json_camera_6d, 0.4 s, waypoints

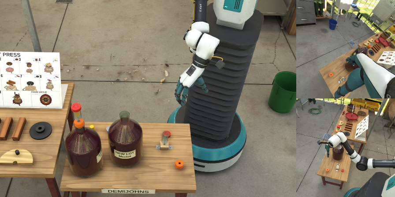R 188 -9 1401, 22 73 65, -88 43 -20, 96, tips 15 -12 123, 21 106 124, 4 106 125, -13 107 122, -28 104 102. Base. Camera 1483, 2 -70 -72
{"arm": {"position": [0.188, -0.009, 1.401], "rotation": [0.426, 0.526, -0.736, -0.879, 0.435, -0.198], "gripper": 0.096, "thumb": [0.015, -0.012, 0.123], "index": [0.021, 0.106, 0.124], "middle": [0.004, 0.106, 0.125], "ring": [-0.013, 0.107, 0.122], "little": [-0.028, 0.104, 0.102]}, "base": [0.000, 0.000, 0.000]}

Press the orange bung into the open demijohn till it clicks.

{"arm": {"position": [0.189, -0.009, 1.401], "rotation": [0.426, 0.526, -0.736, -0.878, 0.435, -0.198], "gripper": 0.096, "thumb": [0.015, -0.012, 0.123], "index": [0.021, 0.106, 0.124], "middle": [0.004, 0.106, 0.125], "ring": [-0.013, 0.107, 0.122], "little": [-0.028, 0.104, 0.102]}, "base": [-0.013, -0.050, 0.081]}
